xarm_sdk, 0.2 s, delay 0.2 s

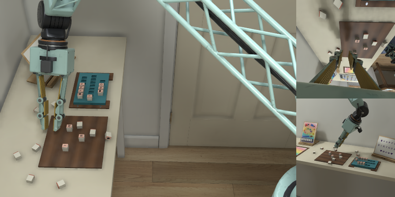R 724 -432 82, 6 54 -84, -99 11 1, 26. Base. Camera 406 424 1035, 1 -71 -70, -100 -2 1
arm.set_servo_cartesian([724.2, -431.5, 81.9, 179.6, 32.7, -96.8])
arm.set_gripper_position(126)
base.move(0.0, 0.0, 0.0)

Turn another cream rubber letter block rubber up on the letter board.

arm.set_servo_cartesian([748.1, -331.3, 82.4, 179.7, 48.1, -99.4])
base.move(-0.1, 0.0, 0.0)
